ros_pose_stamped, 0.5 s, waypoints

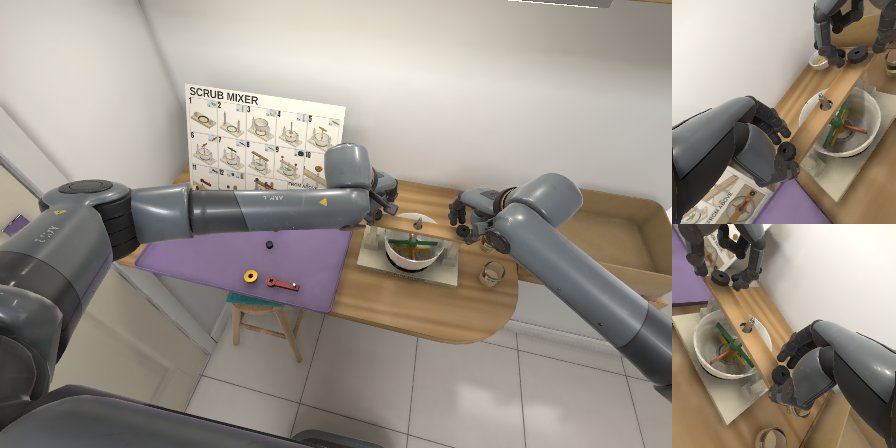R 584 -169 151, 0 -1 -100, 91 42 -1, 36, tips 16 21 124, 26 73 125, 6 73 125, -13 41 63. L 593 17 151, -2 0 -100, -91 42 2, 36, tips 17 -21 123, 26 -73 124, 6 -73 125, -13 -40 65. Base. Head 11 53. Camera 122 16 713, 59 12 -80, 20 -98 0
right_pose: {position: {x: 0.5842, y: -0.1688, z: 0.1509}, orientation: {x: 0.540, y: 0.842, z: -0.007, w: 0.002}}
right_gripper: {position: 0.0360}
right_thumb: {thumb_x: 0.0164, thumb_y: 0.0206, thumb_z: 0.1235}
right_index: {index_x: 0.0259, index_y: 0.0730, index_z: 0.1246}
right_middle: {middle_x: 0.0056, middle_y: 0.0732, middle_z: 0.1245}
right_ring: {ring_x: -0.0132, ring_y: 0.0407, ring_z: 0.0633}
left_pose: {position: {x: 0.5929, y: 0.0173, z: 0.1506}, orientation: {x: 0.539, y: -0.842, z: -0.008, w: 0.007}}
left_gripper: {position: 0.0360}
left_thumb: {thumb_x: 0.0167, thumb_y: -0.0206, thumb_z: 0.1231}
left_index: {index_x: 0.0259, index_y: -0.0730, index_z: 0.1244}
left_middle: {middle_x: 0.0056, middle_y: -0.0731, middle_z: 0.1247}
left_ring: {ring_x: -0.0131, ring_y: -0.0398, ring_z: 0.0648}
base: {forward: 0.0000, left: 0.0000, turn_left: 0.000}
head: {pan: 0.200, tilt: 0.920}

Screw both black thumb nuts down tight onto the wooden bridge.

right_pose: {position: {x: 0.5856, y: -0.1708, z: 0.1514}, orientation: {x: 0.092, y: 0.996, z: -0.005, w: 0.001}}
right_gripper: {position: 0.0266}
right_thumb: {thumb_x: 0.0164, thumb_y: 0.0255, thumb_z: 0.1235}
right_index: {index_x: 0.0259, index_y: 0.0681, index_z: 0.1246}
right_middle: {middle_x: 0.0056, middle_y: 0.0686, middle_z: 0.1245}
right_ring: {ring_x: -0.0133, ring_y: 0.0402, ring_z: 0.0667}
left_pose: {position: {x: 0.5952, y: 0.0165, z: 0.1520}, orientation: {x: 0.868, y: -0.497, z: -0.001, w: 0.000}}
left_gripper: {position: 0.0280}
left_thumb: {thumb_x: 0.0166, thumb_y: -0.0244, thumb_z: 0.1231}
left_index: {index_x: 0.0259, index_y: -0.0694, index_z: 0.1244}
left_middle: {middle_x: 0.0056, middle_y: -0.0682, middle_z: 0.1247}
left_ring: {ring_x: -0.0131, ring_y: -0.0399, ring_z: 0.0666}
base: {forward: -0.0001, left: 0.0000, turn_left: 0.000}
head: {pan: 0.197, tilt: 0.919}
